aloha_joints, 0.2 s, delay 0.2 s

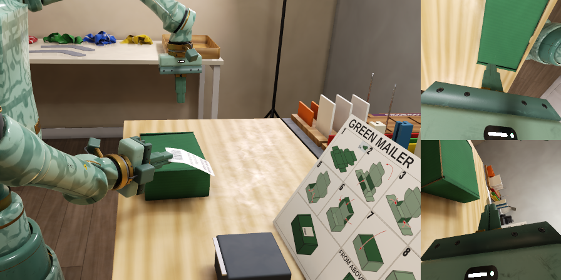R joints 67 69 -113 119 -72 -43 71, 444 -198 152, 76 63 -13, 17 0 99, 0. L joints 111 17 -118 86 129 -79 -6, 515 76 202, 3 -3 -100, -100 0 -3, 0. Torso joints 359. Base. Camera 357 -1014 542, 20 90 -39, 98 -20 4
[1.943, 0.296, -2.058, 1.500, 2.249, -1.371, -0.098, 0.00, 1.170, 1.202, -1.978, 2.075, -1.259, -0.744, 1.231, 0.00, 0.359, 0.000, 0.000, 0.000]

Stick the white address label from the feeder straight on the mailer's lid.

[1.943, 0.296, -2.058, 1.501, 2.248, -1.370, -0.098, 0.00, 1.147, 1.060, -1.961, 2.151, -0.960, -0.831, 0.946, 0.00, 0.359, 0.000, 0.000, 0.000]
